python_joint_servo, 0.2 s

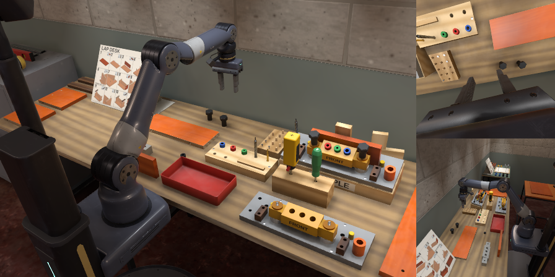R joints 2 49 40 0 90 -8, 653 -26 223, 0 -1 -100, -9 100 -1, 52. Torso joints 440. Base. Camera -489 -814 899, 65 53 -55, 58 -81 -9
arm.servo_j([0.042, 0.862, 0.703, -0.005, 1.579, -0.133])
arm.gripper.move(0.052)
torso.move(0.440)
base.move(0.000, 0.000, 0.000)

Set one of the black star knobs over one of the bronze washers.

arm.servo_j([-0.023, 0.968, 0.628, 0.004, 1.542, -0.182])
